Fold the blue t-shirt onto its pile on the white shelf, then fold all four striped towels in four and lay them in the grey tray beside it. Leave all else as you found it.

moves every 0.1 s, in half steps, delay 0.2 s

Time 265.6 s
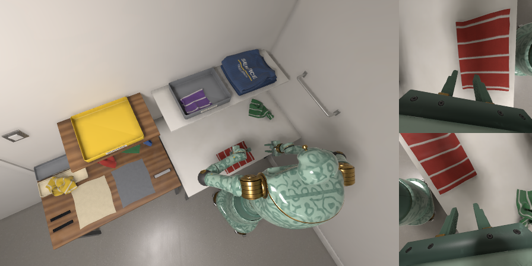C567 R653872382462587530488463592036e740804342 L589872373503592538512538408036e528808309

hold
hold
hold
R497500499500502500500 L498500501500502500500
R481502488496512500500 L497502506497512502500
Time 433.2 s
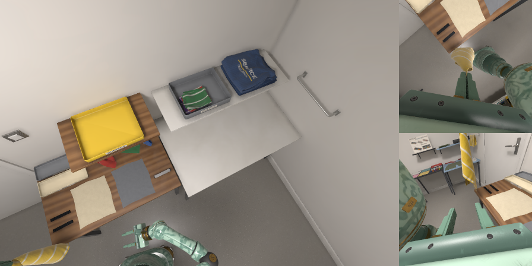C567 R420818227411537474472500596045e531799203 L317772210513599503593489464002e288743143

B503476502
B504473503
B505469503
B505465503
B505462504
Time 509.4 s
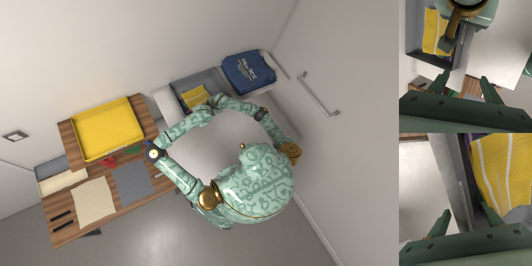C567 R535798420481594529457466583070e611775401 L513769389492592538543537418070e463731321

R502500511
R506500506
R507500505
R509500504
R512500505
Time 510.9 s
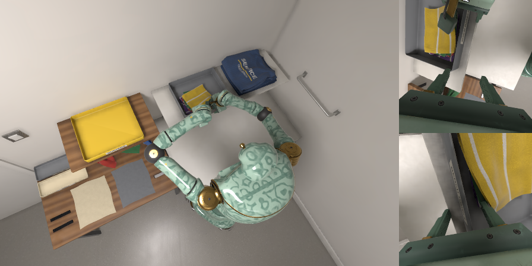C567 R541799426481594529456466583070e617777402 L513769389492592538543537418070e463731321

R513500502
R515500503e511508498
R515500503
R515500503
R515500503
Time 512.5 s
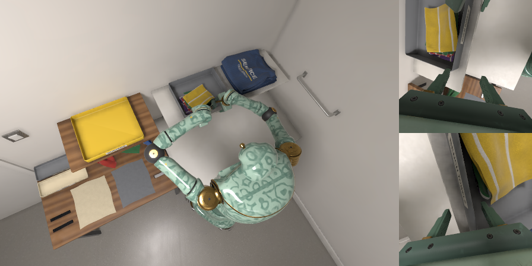C567 R550799428481594528456466583070e625778403 L513769389492592538543537418070e463730321

R503470498496500498500
R502470499497500499500
R502470499497500499500
R501468497496500498500
R500466496496500498500
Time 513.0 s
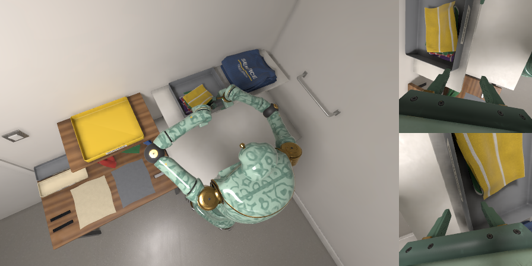C567 R551791428483595526456469584070e625770406 L513769389492592538543537418070e463730321

R497466495496500498500
R495466491496500498500e486470504
R493466488495500499500
R489464485
R489466485496500498500
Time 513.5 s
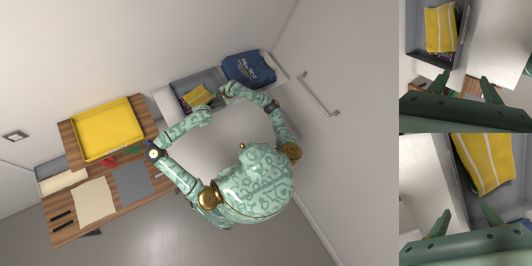C567 R551782427485596523455473585070e623762407 L513769389492592538543537418070e463730321

R494478490
hold
hold
hold
R508494490501500502505 L500498496500500500505
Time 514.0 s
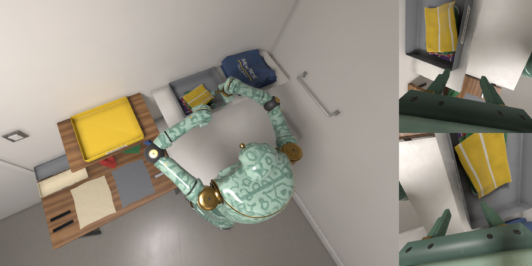C567 R548776424486597520455476586070e620755408 L513769389492592538543537418070e463730321

R515488482502500503510 L498496489500500500510
R520486479502500503500 L499494487
R520486479502498503505 L499494487499500498505
R520488479502498503500 L500494488497500499500
R518488480502500503505 L498496489497500499505
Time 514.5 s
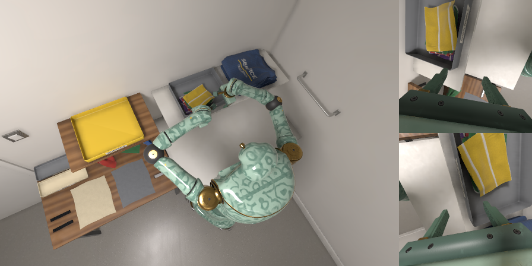C567 R551774422484596521456474586080e624753408 L513768387492592538543537418080e462730320

R518486480502500503500 L498496489
R517486478502498503505e519496501 L500494488500500500505
R520486479e519498501 L499494487
R520488479501500502505e523494500 L497494488498500501505
R518488480500500504500 L498496489
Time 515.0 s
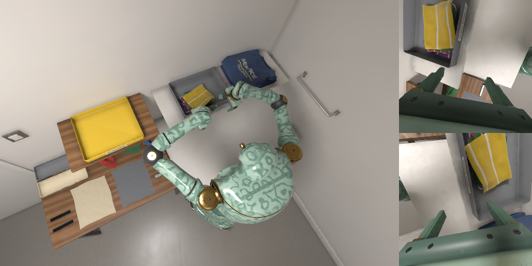C567 R556770416480595523456470585095e630752408 L512767384493593537543536417095e461729318

R518488480500500504505 L498496489499500498505
R518486480502500503500 L500496488
R517486478502498503505 L499494487499500498505
R520486479 L497494488
R518488480501500502500 L498494489498500501500
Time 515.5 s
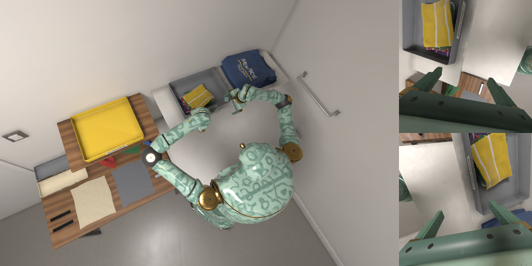C567 R561767411477594524457468584105e636749408 L512766381494593536543535417105e460728316

R512492488501500502500
hold
R500500500
hold
hold
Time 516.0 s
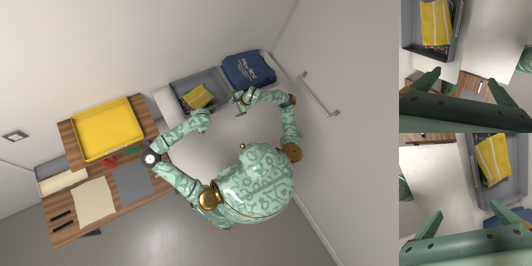C567 R565765407475593525457466583110e640747408 L512765379494593535543534417110e460727314

hold
hold
hold
hold
hold
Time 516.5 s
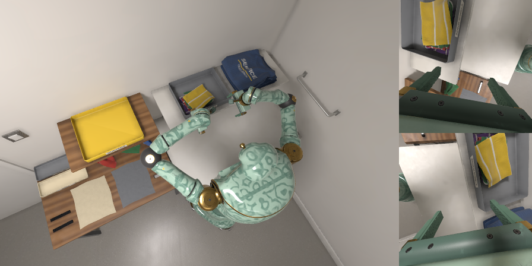C567 R565765407475594525457466583110e640747408 L511765379494593535543534417110e460727315

hold
hold
hold
hold
hold
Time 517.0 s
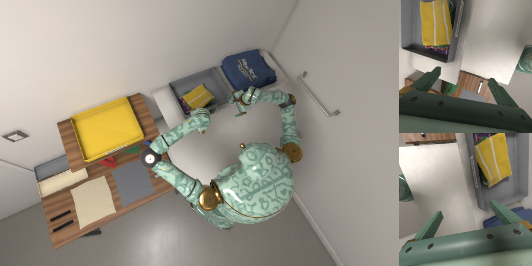C567 R565765407475594525457466583110e640747408 L511765379494593535543534417110e460727315

done
